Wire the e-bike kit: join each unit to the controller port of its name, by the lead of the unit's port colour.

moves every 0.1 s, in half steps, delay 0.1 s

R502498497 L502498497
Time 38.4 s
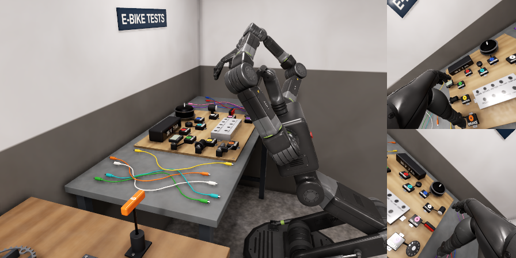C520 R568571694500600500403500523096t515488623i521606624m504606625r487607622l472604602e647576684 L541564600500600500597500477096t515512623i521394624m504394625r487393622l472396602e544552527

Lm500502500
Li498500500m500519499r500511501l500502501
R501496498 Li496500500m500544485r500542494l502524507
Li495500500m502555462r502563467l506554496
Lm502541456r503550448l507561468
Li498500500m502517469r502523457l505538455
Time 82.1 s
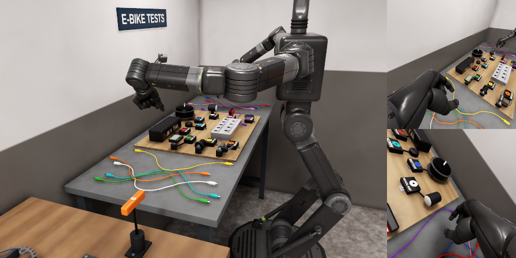C520 R539622732496599515402499482012t515529625i515567626m506544574r490541566l479539560e624537704 L467573514545582536562500422010t515471625i515436626m506456574r490460566l479461560e533540455

R434530522531446511500
R431530522531444515500
R432530520528444516500
R436528518525448516500
R444522516521456516500
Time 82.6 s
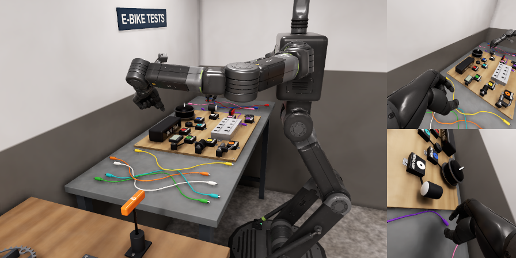C520 R522630738475592532420499441012t515529625i515567626m506544574r490541566l479539560e612566699 L467573514545582536562500422010t515471625i515436626m506456574r490460566l479461560e533540455

R458514513517466514500
R473510509512476510500
R488504504
R497500501503496502500
hold
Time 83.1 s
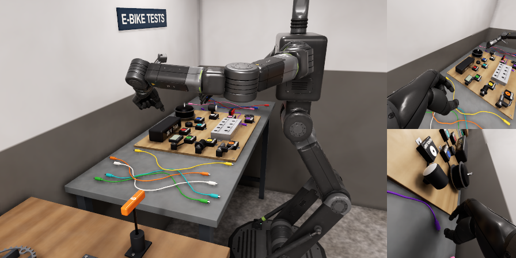C520 R513633740461585534434500425012t515529625i515567626m506544574r490541566l479539560e602571696 L467573514545582536562500422010t515471625i515436626m506456574r490460566l479461560e533540455

hold
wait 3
R503496499
R504496498
R504496498
hold
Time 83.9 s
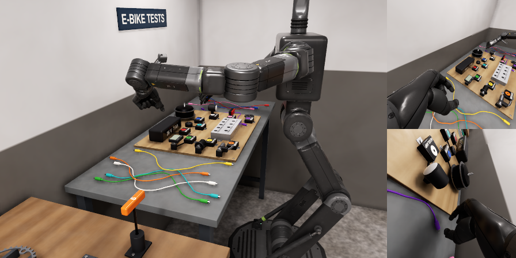C520 R514633740461585534435500424012t515529625i515567626m506544574r490541566l479539560e602571696 L467573514545582536562500422010t515471625i515436626m506456574r490460566l479461560e533540455

hold
R503516499507498514500
R504536500517498525500
R507552500522500533500
R508546503523502531500
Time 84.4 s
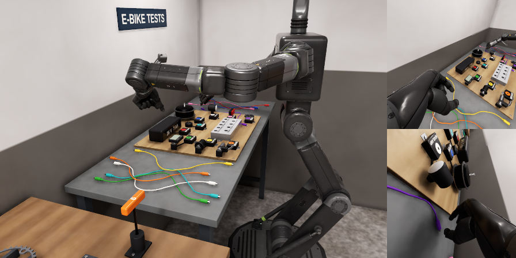C520 R514637741452578539435499424012t515529625i515567626m506544574r490541566l479539560e606577693 L467574514545582536562500422010t515471625i515436626m506456574r490460566l479461560e533540455

R507538500515502521500
R504524500508500510500
R501510498
hold
hold
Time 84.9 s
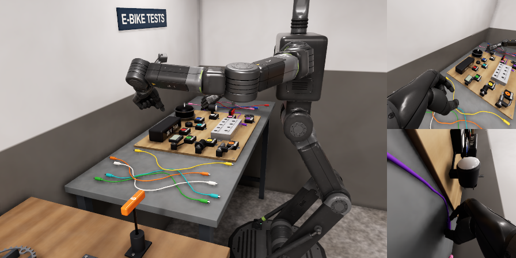C520 R514644741443568546435497424012t515529625i515567626m506544574r490541566l479539560e607582690 L467573514545582536562500422010t515471625i515436626m506456574r490460566l479461560e533540455

hold
Rt500503500i500497500
Rt500505500i500495500
Rt500505500i500495500
Rt500505500i500495500
Rt501505500i501495500
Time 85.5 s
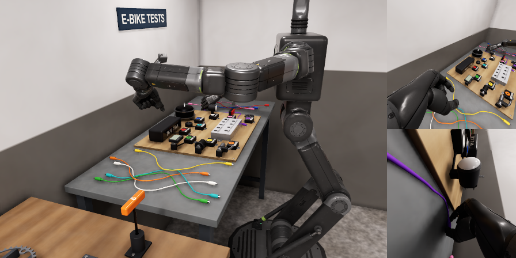C520 R514644741443568546435497424004t515533625i515562626m506544574r490541566l479539560e607582690 L467573514545582536562500422010t515471625i515436626m506456574r490460566l479461560e533540455

Rt500503500i500498500
Rt501511496i502488496m500500499r500500499l500500499
Rt503522491i504477490m500500497r500500497l500500497
Rt504530485i506470484l501500497
Rm500500497r499500497
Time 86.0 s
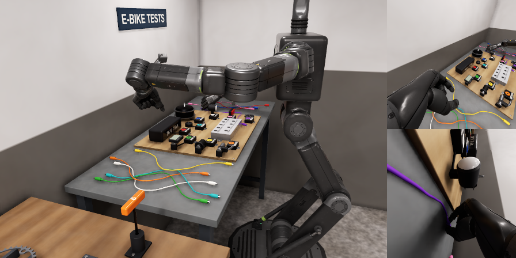C520 R514643741443568546435497424000t513537624i519557625m506544572r491541563l479539557e607582690 L467573514545582536562500422010t515471625i515436626m506456574r490460566l479461560e533540455

Rt507528487i503472486m500500497r499500497l501501497
Rt510529487m500500497
R500496500m500500497r500500497l500500498
Rt510530486m500500497r500501497l500500498
hold
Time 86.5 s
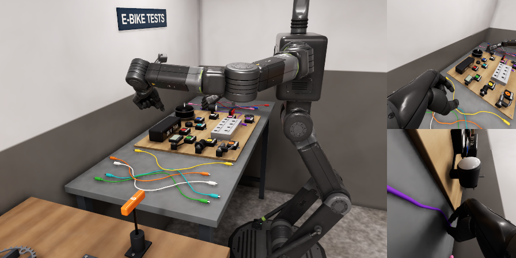C520 R514644741443568546435497424000t511536624i516556625m507544567r490541559l479540553e607582690 L467573514545582536562500422010t515471625i515436626m506456574r490460566l479461560e533540455

Rt510531486i505474487m500500497r500501498l500501498
hold
Rt511530486m500500497r500501498
hold
Rm500501498r500501499l500501499
R503486499
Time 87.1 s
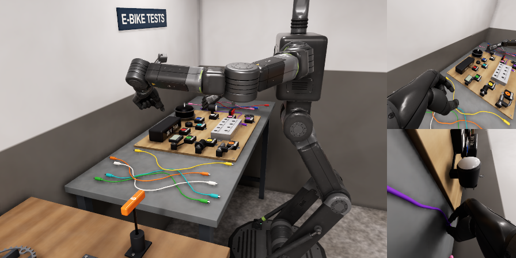C520 R514644741443568546435497424000t513536624i517556625m507544563r490542556l478541552e607582690 L467573514545582536562500422010t515471625i515436626m506456574r490460566l479461560e533540455

R506464499498502499500
R516438498494510491500
R532420494485520483500
R547408490477530476500
R558406487468536472500
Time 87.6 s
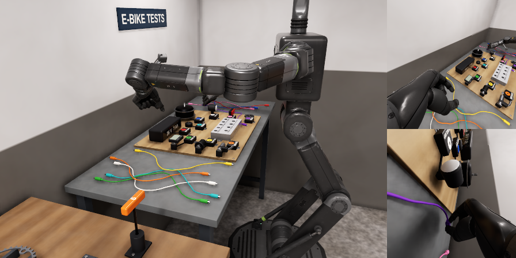C520 R518632741452575546429498430000t516536624i517556625m507545563r490543556l478541551e619569697 L467573514545582536562500422010t515471625i515436626m506456574r490460566l479461560e533540455

R562404488463542472500
R562408488459542471500
R562408485457542475500
R565408487456544476500e488314497
R573408494457544482500
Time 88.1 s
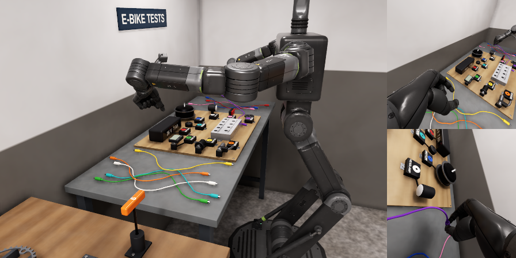C520 R534612737485594530409499458000t517536624i517556625m507545563r490543556l478541551e622526704 L467573514545582536562500422010t515471625i515436626m506456574r490460566l479461560e533540455

R580408494455544485500
R585412493453544489500
R589418491453544491500
R594420491451544495500
R599424490452542500500
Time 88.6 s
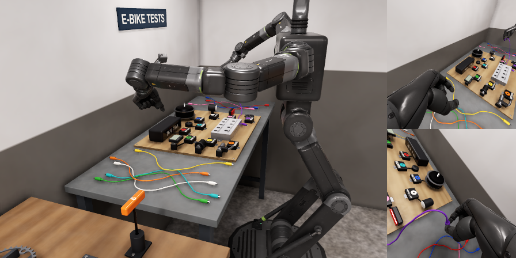C520 R554591734500600495400500495000t517536624i517556625m507545563r490543556l478541551e629503696 L467573514545582536562500422010t515471625i515436626m506456574r490460566l479461560e533540455

R602426485452542505500
R606426483452542507500
R594422468454538508500
R575414443456532510500
R541408414463522509500
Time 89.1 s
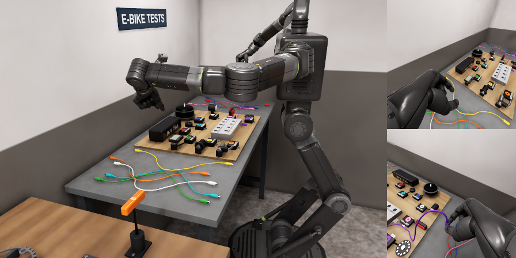C520 R578573728487590459404499529000t517536624i517556625m507545563r490543556l478541551e643491685 L467573514545582536562500422010t515471625i515436626m506456574r490460566l479461560e533540455

R508410396471510508500e541444429
R484414385478502508500
R471414382481498507500
R471410393481498507500e530462431
R472402411481498507500e564506448
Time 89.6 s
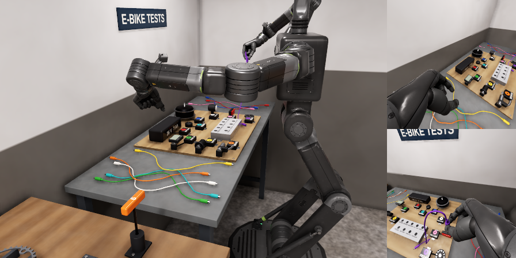C520 R578552702477578442407500537000t517536624i517556625m507545563r490543556l478541551e652478667 L467573514544582536562500422010t515471625i515436626m506456574r490460566l479461560e533540455

R470394436484498506500e574536469
R470388466488500504500t504531485e549532486
R463390491492500502500e512512500
R457398501e487494509
R450412511
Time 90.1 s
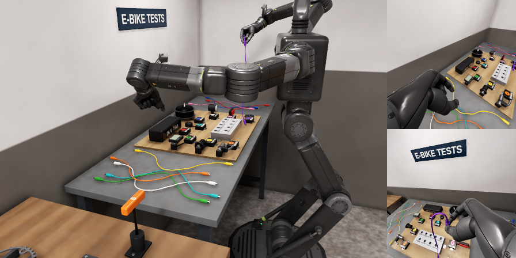C520 R570526690475571434407500536000t516536624i517557625m507545563r490543556l478541551e660482663 L468573514544582536562500422010t515471625i515436626m506456574r490460566l479461560e533540455

R448422526
R444432547
R443442566
R444454583
R444466597
